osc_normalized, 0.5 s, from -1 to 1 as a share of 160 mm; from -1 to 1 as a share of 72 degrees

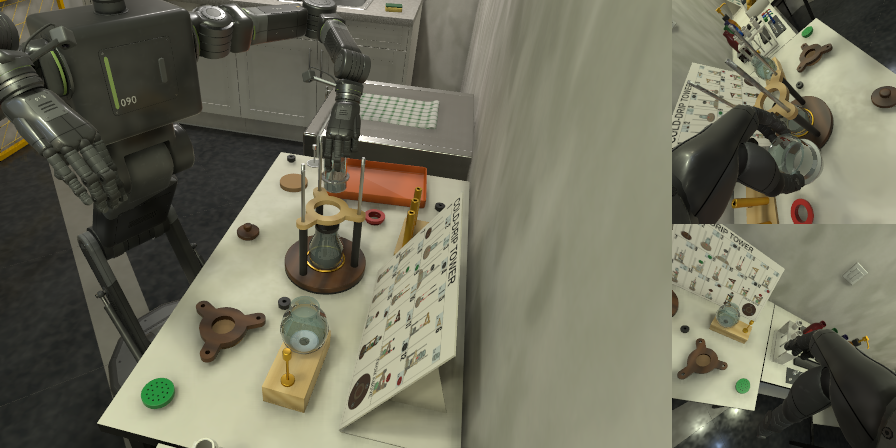R 397 -268 409, 0 0 -100, 97 26 0, 96, tips 15 -12 123, 21 106 124, 4 106 125, -13 107 122, -28 104 102. L 358 305 206, 0 1 -100, -55 83 0, 51, tips 17 -14 126, 25 -80 127, 3 -79 124, -10 -40 66, -21 -39 60. Base. Camera 1048 -465 803, -52 60 -61, 73 68 4

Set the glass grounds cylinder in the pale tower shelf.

[0.003, 0.001, -0.001, 0.000, 0.000, 0.000, -1.00, 0.000, 0.000, 0.000, 0.000, 0.000, 0.000, 0.000, 0.000, 0.000, 0.000, 0.000, 0.000, 0.000, 0.000, 0.000, 0.365, -0.182, 0.559, 0.006, 0.004, 0.000, 0.24, 0.000, 0.000, 0.000, 0.000, 0.000, 0.000, 0.000, 0.000, 0.000, 0.000, 0.000, 0.000, 0.000, 0.000, 0.000, 0.000, 0.000, 0.000]
